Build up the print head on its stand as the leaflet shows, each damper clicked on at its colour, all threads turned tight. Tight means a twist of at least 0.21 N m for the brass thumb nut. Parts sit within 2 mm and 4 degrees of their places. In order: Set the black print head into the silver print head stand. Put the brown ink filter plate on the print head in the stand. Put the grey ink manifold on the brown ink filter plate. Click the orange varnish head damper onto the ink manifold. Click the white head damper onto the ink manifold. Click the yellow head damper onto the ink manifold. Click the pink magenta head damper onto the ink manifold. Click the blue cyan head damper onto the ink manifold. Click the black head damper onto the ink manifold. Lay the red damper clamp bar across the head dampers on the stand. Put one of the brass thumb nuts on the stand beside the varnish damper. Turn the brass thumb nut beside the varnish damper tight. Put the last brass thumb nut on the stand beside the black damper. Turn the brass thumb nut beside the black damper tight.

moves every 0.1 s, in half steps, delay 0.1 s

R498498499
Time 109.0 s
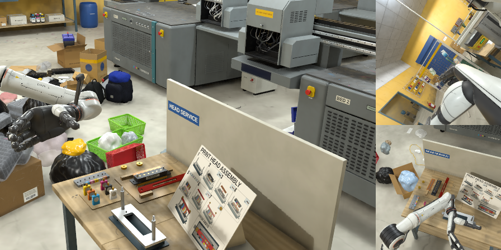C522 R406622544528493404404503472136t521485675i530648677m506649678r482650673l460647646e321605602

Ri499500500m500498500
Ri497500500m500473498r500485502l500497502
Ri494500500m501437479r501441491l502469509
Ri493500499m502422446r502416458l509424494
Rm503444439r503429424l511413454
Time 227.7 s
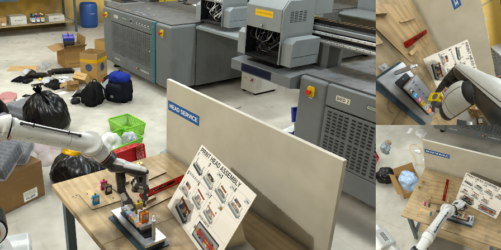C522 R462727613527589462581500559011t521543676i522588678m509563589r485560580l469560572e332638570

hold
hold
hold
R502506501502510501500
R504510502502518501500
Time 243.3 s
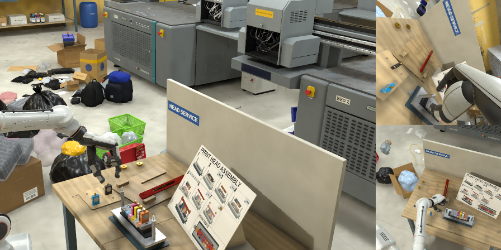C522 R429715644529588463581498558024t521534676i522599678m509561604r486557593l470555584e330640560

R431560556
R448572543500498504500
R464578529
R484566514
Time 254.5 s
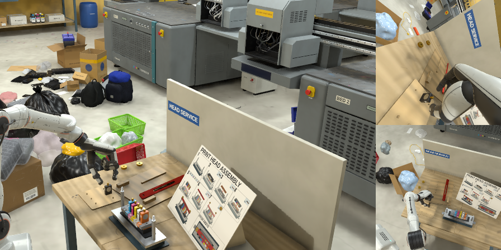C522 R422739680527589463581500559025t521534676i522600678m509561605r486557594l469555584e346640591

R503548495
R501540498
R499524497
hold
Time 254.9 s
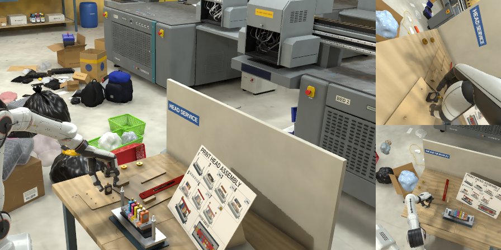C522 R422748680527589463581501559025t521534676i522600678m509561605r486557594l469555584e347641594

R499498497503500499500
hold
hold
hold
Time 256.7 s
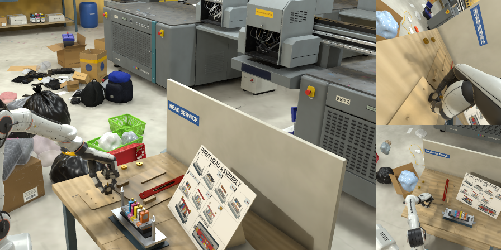C522 R422749680527589464581500559011t521543676i522589678m509562603r486557592l470556583e347641594

R501470498m500500495r500500496l501501497
R501450494m500500496r500500496l501501497
R507434488m500500496r500501496l500501497
R517422468m500500496r500501496l500501497
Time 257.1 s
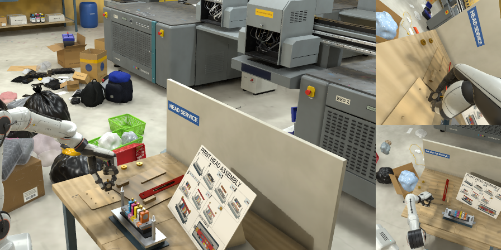C522 R422743679527589464581499559010t522544676i522589677m509562597r486557587l470557578e346640591

R529418450
R536420436m500500496r499501496l500501497
R541428427
R545440420m500501497r499501497l500501497
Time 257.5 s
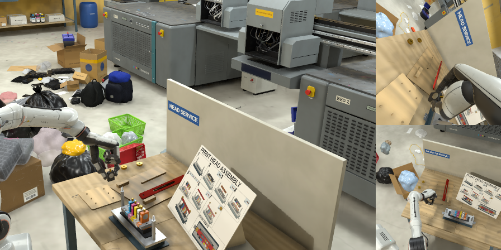C522 R428726669527589464581499559010t522544676i522589677m509562593r486558583l470558575e342638580

R548444414m500502498r500502498
R549454413
R550462411498500499500
R552474406m500500499r499502499
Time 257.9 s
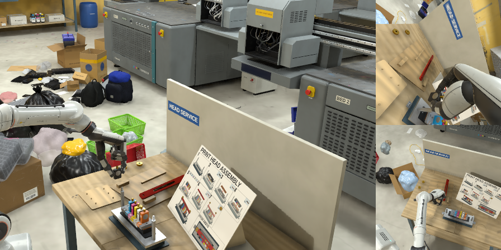C522 R438714651527589464580500559011t522544676i522589677m509564590r486560580l469559572e336638569

R552488407
R547516416
R537542431
R522560459
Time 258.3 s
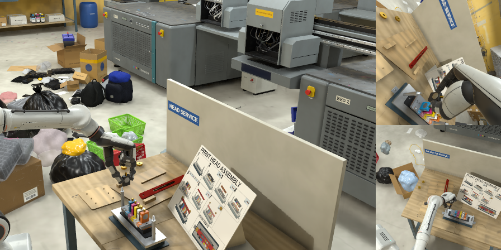C522 R449712631527589464580500560011t522544676i522589677m510564589r485561579l469559572e330639566

R508566484
R499558497
R498544499
R498522499
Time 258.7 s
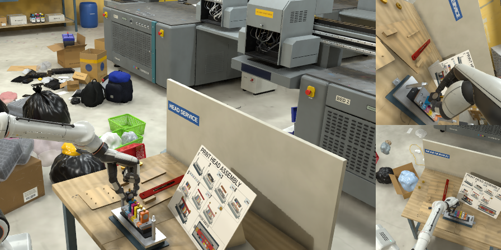C522 R452725626527589463581500559011t522544676i522589677m510564589r485561579l469559572e331639567

hold
hold
hold
hold
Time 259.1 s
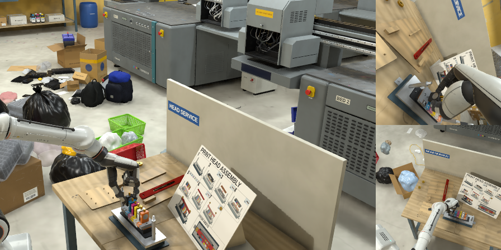C522 R452728626527589463580500559011t522544676i522589677m510564589r485561579l469559572e331639568

R500504500500508500500
R501510503501516498500
R501514503
R500514500
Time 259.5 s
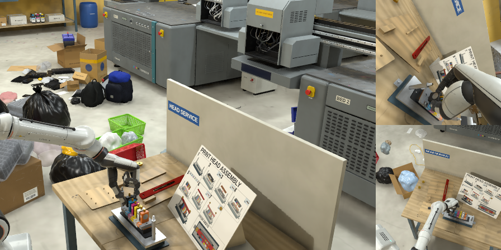C522 R452730626525589462584499554011t522544676i522589677m510564589r485561579l469559572e333638569

R499514497
R499516497
R499518497
R499524497
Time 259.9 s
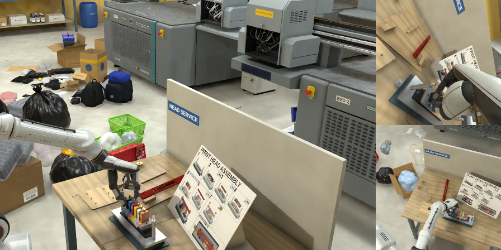C522 R452732627526589462584498554011t520544676i522589677m510564589r485561579l469559572e334638569

R499528497
R499530497
R500528496
R498526495
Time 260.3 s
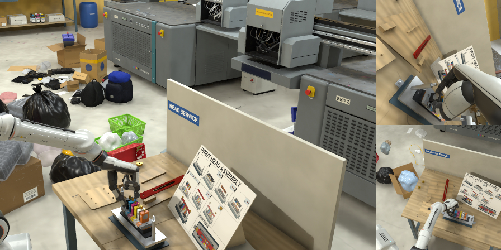C522 R453732627527589462584498554011t518543675i522588677m510564589r485561579l469559572e334638570

R498516495498490504500
R498504495498482504500
R498498495501486503500
R500494496
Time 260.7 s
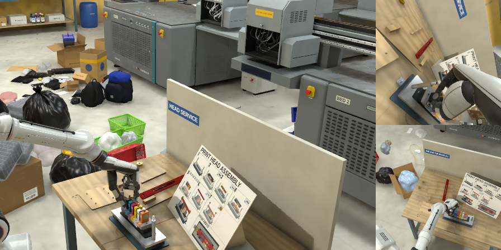C522 R452732626528589463580499560011t521544676i522588677m510564589r485561579l469559572e333638569

R501494498t501525492i504475491
hold
hold
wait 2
Rt501523493i504479493
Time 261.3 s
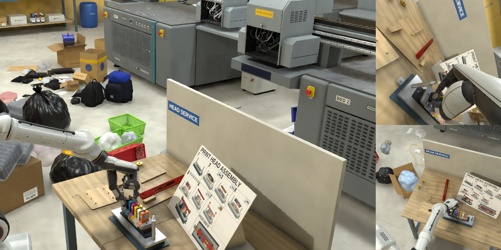C522 R453731626528589464579499561011t521543676i522588677m510564589r485561579l469559572e332639568

Rt500507500i501498501m500500503r500500501
Rt499482504i499523504m499500505r500498503l501499502
Rt498456503i498550501m499499512r500497508l501498505
Rt498452501i499552498m499498512r500499508l501497509
Rt502462497i501535495m500499511r500499506l501498509
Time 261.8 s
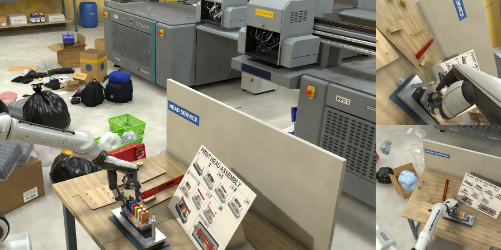C522 R453731626528589464579499561040t520527680i521612682m509563594r486559583l469558574e332639568

Rt502478495i501514496
Rr500500503l501499503
Rr500500503l500500502
Rr500500503l500500502
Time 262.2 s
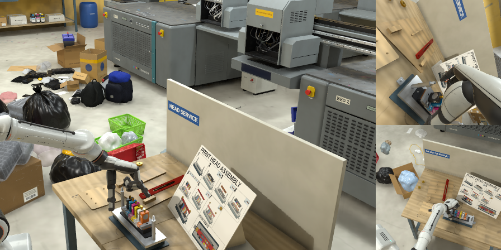C522 R453731626528589464579499561097t522486676i521648676m509562605r486558589l470556583e332639568

Rr500500503
Rr500499502
hold
Rr500499501
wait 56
R500474500t500510502i500489502
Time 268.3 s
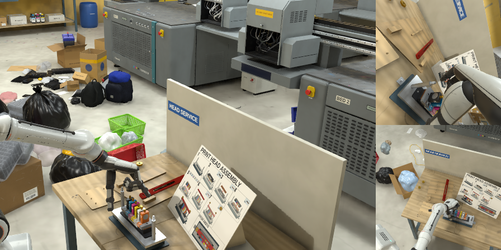C522 R453731626528589464579499561100t522484675i521649676m509562605r486557594l469556585e332639568

R501448503502504501500t500516502i500483502
R505428516507512499500t500517501i500484501
R513426532514522499500t500512500i500488500
R517440545516528500500t500510500i500488500
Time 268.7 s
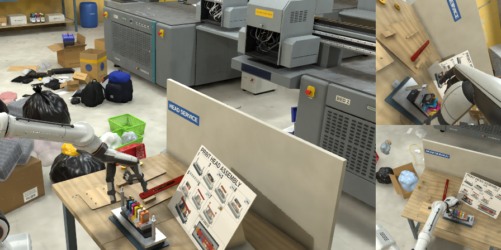C522 R453722628527590465582497558077t522499677i521632678m509562605r486557594l469556585e331639567

R518464551516530500500t500512500i500488500
R518482555519532499500t500512500i500488500
R520488556519532499500t500510500i500495500
R520496556516530500500t500503500i500497500
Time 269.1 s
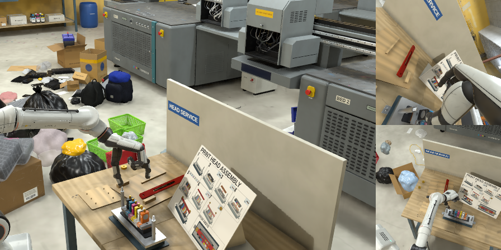C522 R456713639520594473593490536055t522513677i521618678m509562605r486557594l469556585e338638572

R519502558515530501500t500503500i500499500
R519506558515532501500t500503500i500494500m500500499r500500499l501500499
R520508556515532501500t500501500i500499500m500499500r500501500l501500500
R520510556514532503500m500500501r500501500
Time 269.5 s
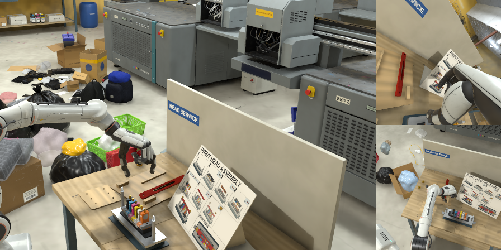C522 R461713653514597481599488511048t522518677i521614678m509562605r486557594l470556585e348639583

R518512555514532503500m500500501r500500501
R518516555513532505500t499500500
R517518552513532505500
R519520553513532505500
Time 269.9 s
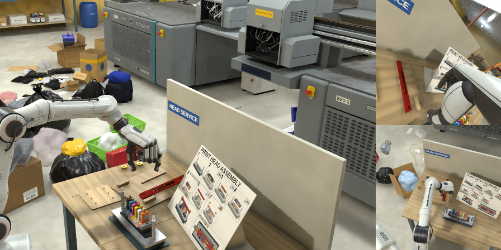C522 R464716666507599489598492485048t522518677i521614678m509562606r486557594l470556585e359643596

R518520551512532507500
R518522551511532508500
R518526551511532508500
R518526551511532508500
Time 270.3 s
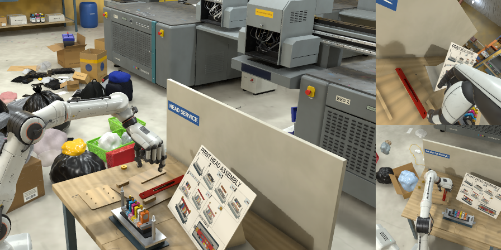C522 R468721679500600498591499460048t521519677i521614678m509562606r486557594l470556585e370652610

R518526548509532509500
R517528545509530509500
R514530542509526509500
R513528534507520508500
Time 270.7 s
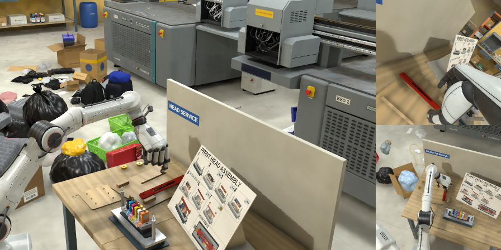C522 R472728690493600506578509438048t521519677i521614678m509562606r486557594l470556585e381667624

R511530531503514506500
R508532527503508504500
R507534524503506504500
R505534512
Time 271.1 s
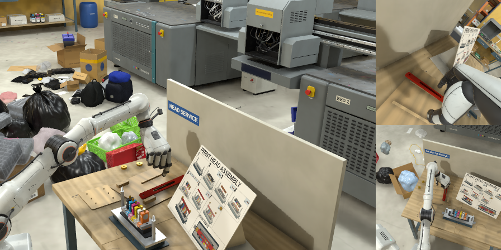C522 R474735698490599510569514429048t521519677i521614678m509562606r486557594l470556585e389686633

R501538503
R499518497
hold
R499496497
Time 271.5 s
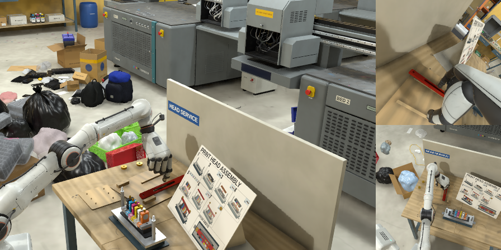C522 R475742700488599511568516428048t521519677i521614678m509562606r486557594l470556585e391690635

hold
hold
R497500496
R497504496
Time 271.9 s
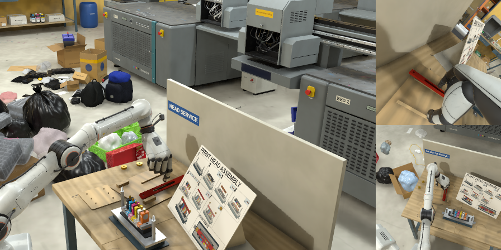C522 R475742701489599511568516428048t521519677i521614678m509562606r486557594l470556585e391690635

R497506496501502498500
R496508498
R496508498
R496506498
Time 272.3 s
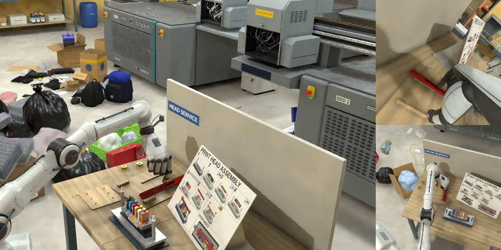C522 R475744700489599511568515428048t521519677i521614678m509562606r486557594l470556585e390688634

R497506496
R499506497
R499508497
R499510497
